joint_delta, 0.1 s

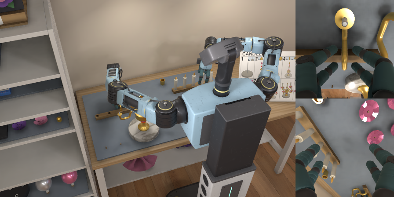R joints 106 45 -104 108 100 -79 -94, 461 -139 178, 4 9 -100, -91 42 0, 88, tips 19 -52 131, 19 52 132, -19 51 131, -19 -52 132. L joints 86 40 -105 54 -78 90 -77, 528 351 55, -29 0 -96, 0 -100 0, 26, tips 18 21 131, 19 -21 131, -19 -21 131, -19 21 131. Torso joints 645. Base. Camera -755 557 1285, 70 -21 -68, -31 -95 -3

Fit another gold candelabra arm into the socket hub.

R500500500500500500500501t500500500i500501500m500500500r500500500 L501509500514499495507492t500496500i500505500m500505500r500495500 B500500500
